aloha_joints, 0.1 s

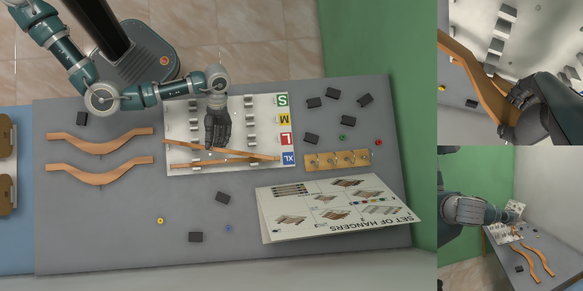R joints 68 14 -79 71 23 -99 -62, 667 -127 935, 51 -85 -13, 9 21 -97, 35, tips 14 22 124, 21 72 125, 5 72 125, -13 73 122, -27 69 109. Torso joints 710. Base. Camera 798 -224 2119, -9 10 -99, 76 65 -1
[1.185, 0.246, -1.386, 1.245, 0.403, -1.733, -1.089, 0.36, 0.014, 0.022, 0.124, 0.021, 0.072, 0.125, 0.005, 0.072, 0.125, -0.013, 0.073, 0.122, -0.027, 0.069, 0.109, 0.710, 0.000, 0.000, 0.000]

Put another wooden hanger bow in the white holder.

[1.190, 0.197, -1.461, 1.226, 0.374, -1.736, -1.174, 0.21, 0.016, 0.061, 0.108, 0.020, 0.049, 0.118, 0.004, 0.059, 0.121, -0.012, 0.065, 0.120, -0.027, 0.069, 0.109, 0.710, 0.000, 0.000, 0.000]
